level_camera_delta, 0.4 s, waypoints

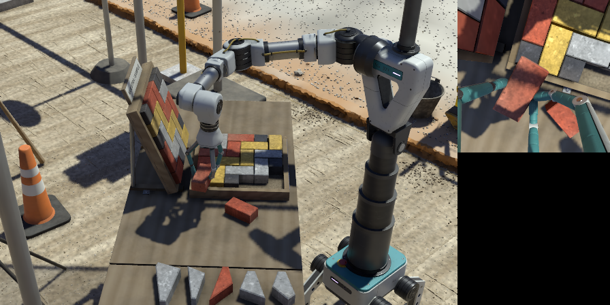R -60 1317 1730, 0 100 7, 97 2 -26, 31, tips 0 -55 200, 5 2 198, -5 2 197. Base. Camera 2288, 0 58 82, 100 0 0

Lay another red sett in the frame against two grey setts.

R557494529506428492499t500522498i488485492m512485493 B500500500
